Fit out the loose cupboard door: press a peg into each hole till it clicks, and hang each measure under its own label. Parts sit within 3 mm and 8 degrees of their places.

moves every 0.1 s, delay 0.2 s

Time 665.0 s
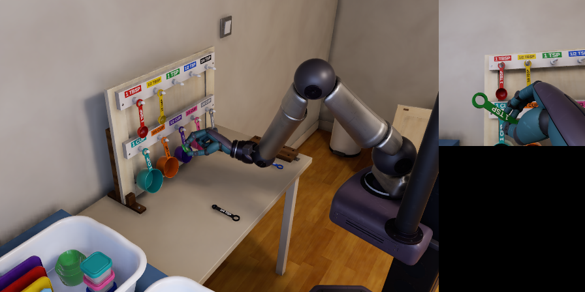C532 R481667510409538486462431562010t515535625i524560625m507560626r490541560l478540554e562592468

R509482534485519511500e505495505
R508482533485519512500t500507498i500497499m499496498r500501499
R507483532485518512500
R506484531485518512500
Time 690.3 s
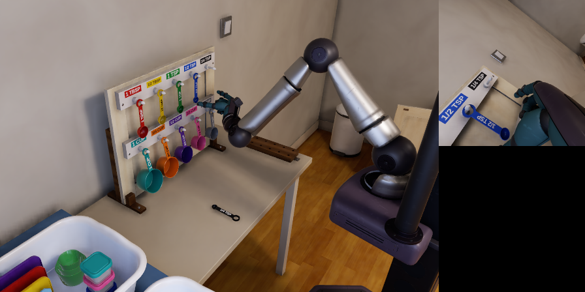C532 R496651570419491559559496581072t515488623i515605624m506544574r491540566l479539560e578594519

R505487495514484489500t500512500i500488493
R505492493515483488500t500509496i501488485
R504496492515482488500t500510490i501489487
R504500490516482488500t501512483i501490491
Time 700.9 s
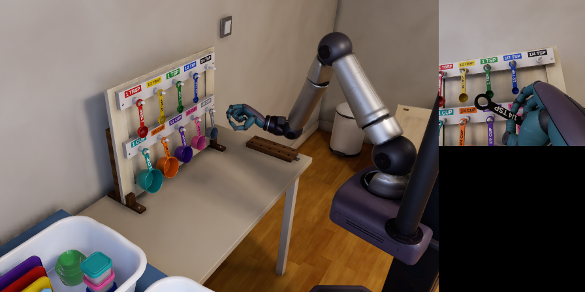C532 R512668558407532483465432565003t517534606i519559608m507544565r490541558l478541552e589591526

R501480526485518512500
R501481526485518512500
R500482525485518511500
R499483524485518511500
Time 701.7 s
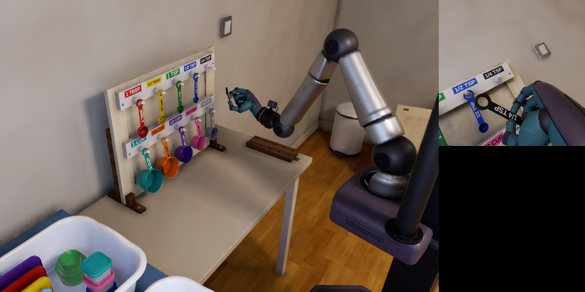C532 R512655576401508515510454588003t517534606i519559608m507544565r490541558l478541552e593588525

R495488518485518511500
R494488517485518511500
R492490517485518512500
R489491517485518512500
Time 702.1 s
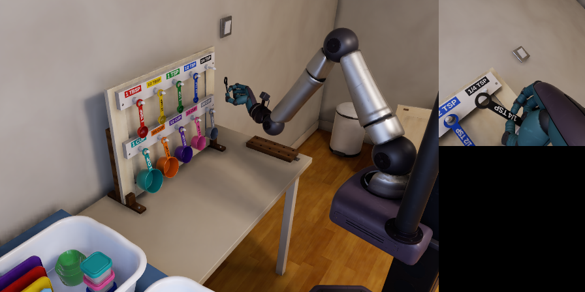C532 R510651583406499533532471590003t518533607i518558607m507544565r490542557l478541552e592588524

R485493517486516511500
R482495517488513509500
R483497514492509506500
R489499509
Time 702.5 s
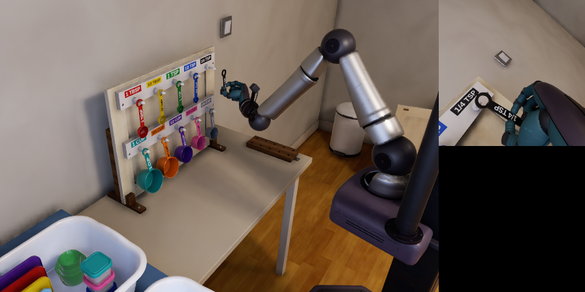C532 R508648589413494549549489586003t518533607i518558607m507544565r490542557l478541552e590589523

Rt500504498
hold
hold
R501499500
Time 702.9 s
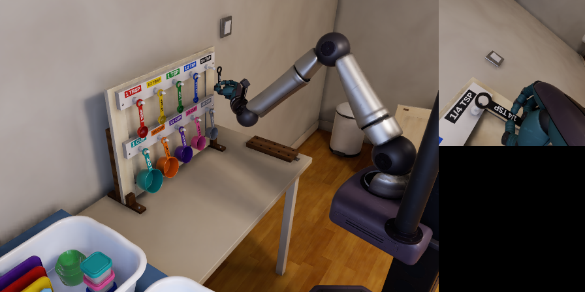C532 R503647593419494558558499582003t518533607i518558607m507544565r490542557l478541552e587591524

hold
R499499502499499501500
R494500505498497502500
R490500507498497503500
R488500509
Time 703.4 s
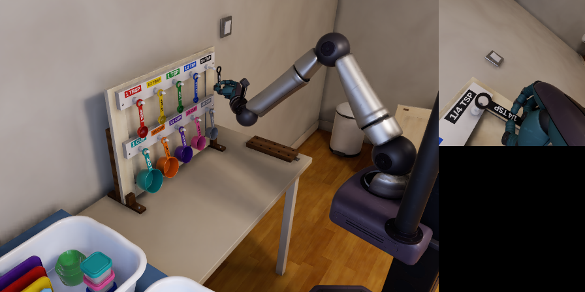C532 R502647594418494558558500582003t518533607i518558607m507544565r490542557l478541552e587591524

R488499510
R488499509
R489499509
R490501508
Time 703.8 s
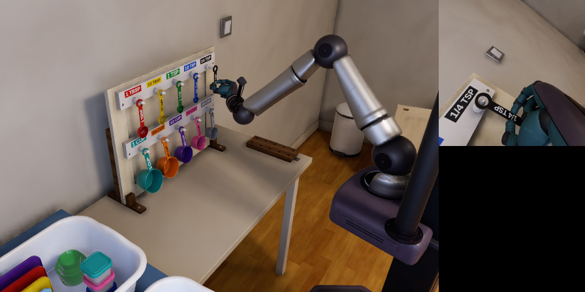C532 R498647596417493556556503583003t518533607i518558607m507544565r490542557l478541552e586593526

R492502506
R496504503
R498504501
hold
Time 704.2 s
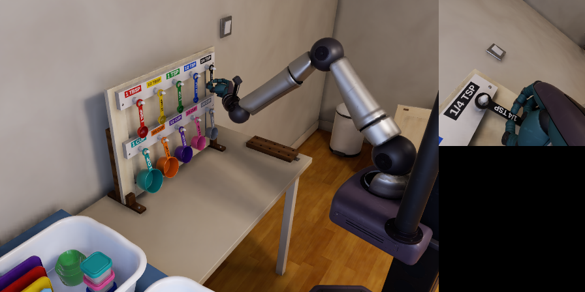C532 R495648599417493556556503583003t518533607i518558607m507544565r490542557l478541552e584596527

R501500500
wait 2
Rt500502499i500498499
Rt499500500i500499500
Rt500498500i500502500
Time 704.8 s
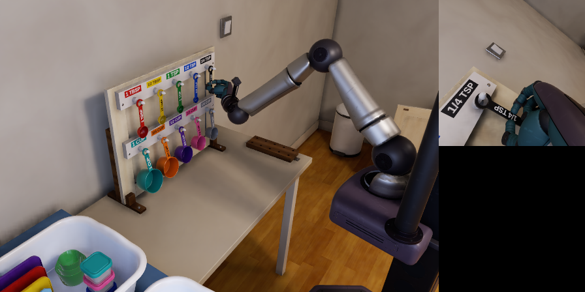C532 R494649599417493556556503583003t518533607i518558607m507544565r490542557l478541552e583597527

Rt500495501i499504500
Rt500492500i499509500m500499502r500500502l500500502
Rt500494500i499508500m500499505l500500503
Rt500498499m500499507r500497504l500499503
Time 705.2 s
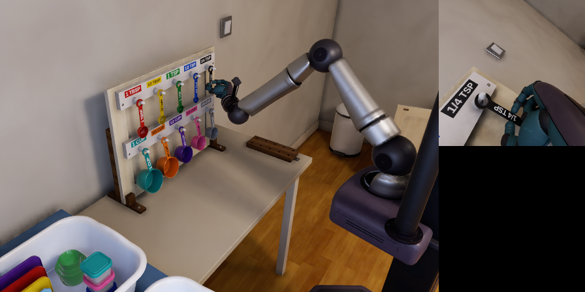C532 R494649599417493556556503583008t518530607i518561608m507544565r490542557l478541552e583597527

Ri500501500m500500506r500497504l500500503
Rm500500504r500498504l500500502
R502499499m500500503
R503499499r500500502l500500501
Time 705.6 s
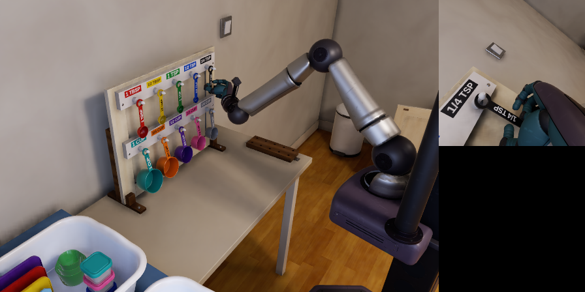C532 R494649599417493556556503583014t518526606i517568608m507543572r490539562l478540556e583597527

R505500497l500500501
R511500494r500501502
R520500488
R530500480l501499501
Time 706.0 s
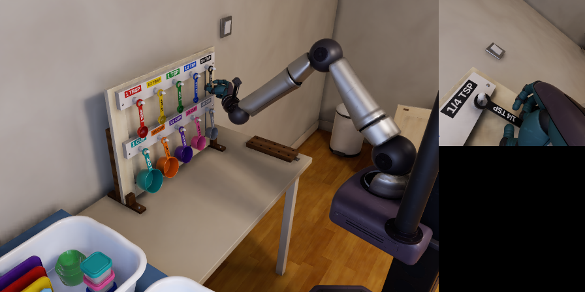C532 R495649599417493556556503583014t518526606i517567608m507543574r490539565l478541558e583596527

R540501473
R544500470
R543500471l500499501
R533499477
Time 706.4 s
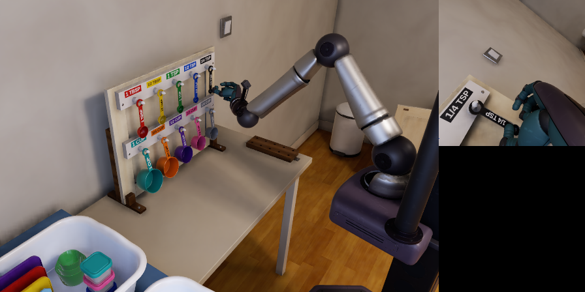C532 R504649592417493556556503583014t518526606i517567608m507543574r490540566l479540559e587592525

R521500486
hold
hold
R502499499
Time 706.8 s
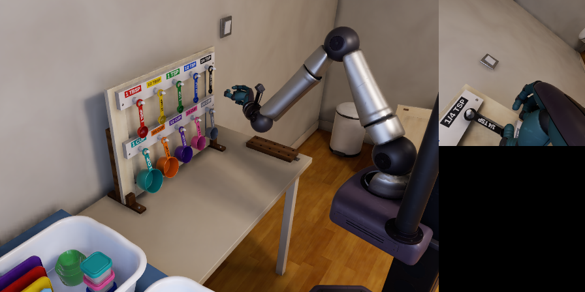C532 R513649586417493556556503583014t518526606i517567608m507543574r490540566l478539559e592586522

hold
hold
hold
hold
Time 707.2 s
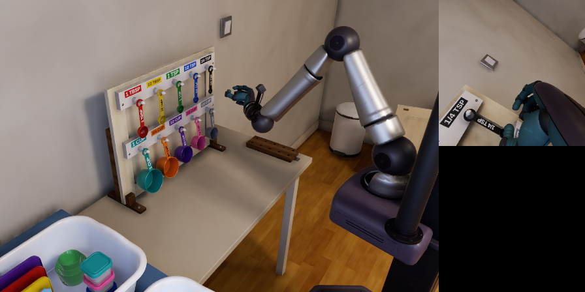C532 R514649585417493556556503583014t518526606i517567608m507543574r490540566l478539559e592586522

hold
hold
hold
hold
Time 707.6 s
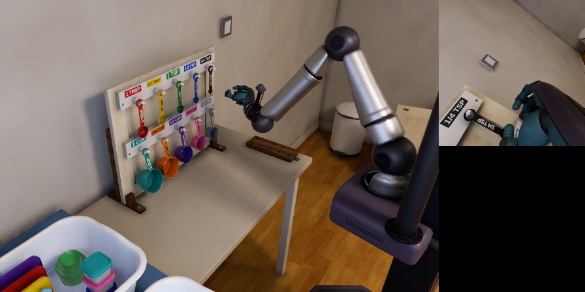C532 R514649585417493556556503583014t518526606i517567608m507543574r490540566l478539559e592586522

done
